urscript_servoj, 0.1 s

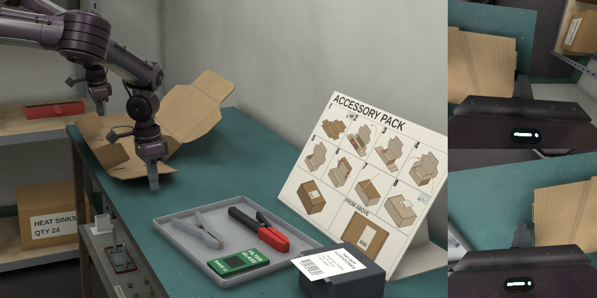R joints 87 31 -115 89 -64 -10 141, 500 -170 22, 9 -9 -99, -12 99 -10, 0. L joints 85 74 -114 95 -59 -11 117, 425 447 20, 7 11 -99, -12 99 10, 0. Torso joints 781. Base. Camera 269 -1602 660, 26 90 -35, 96 -27 1
servoj([1.5106, 0.5334, -2.0158, 1.5517, -1.1176, -0.1672, 2.4668]) # right
rq_move(255) # right
servoj([1.4751, 1.2858, -1.9909, 1.6608, -1.0355, -0.1954, 2.0459]) # left
rq_move(255) # left
set_torso([0.781])
set_base([0.000, 0.000, 0.0000])

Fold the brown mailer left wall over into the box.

servoj([1.4877, 0.5203, -2.0209, 1.5245, -1.0998, -0.1742, 2.4547]) # right
servoj([1.4498, 1.2686, -1.9962, 1.6415, -1.0059, -0.1967, 2.0445]) # left
rq_move(254) # left
set_base([0.000, 0.000, -0.0002])
